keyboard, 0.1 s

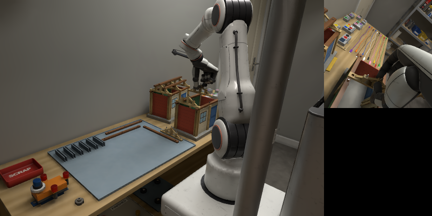R 226 379 1273, 4 100 3, 72 -5 69, 0, tips 24 53 154, 26 79 156, 9 64 89, -15 61 79, -31 59 72. Base. Camera 616, 1 36 93, 100 -4 0

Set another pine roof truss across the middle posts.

> f3
